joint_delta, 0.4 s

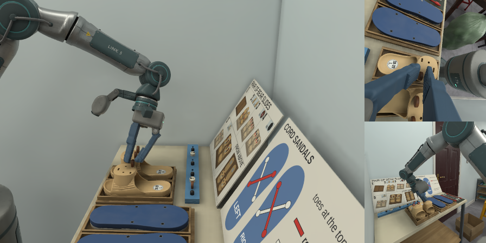R joints 18 29 93 -22 82 -61, 458 -235 105, -47 -24 -85, -72 65 22, 13. Torso joints 44. Base. Camera 111 -1013 517, 52 78 -34, 83 -56 0

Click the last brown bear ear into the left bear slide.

R521504440536563532500 B500500500
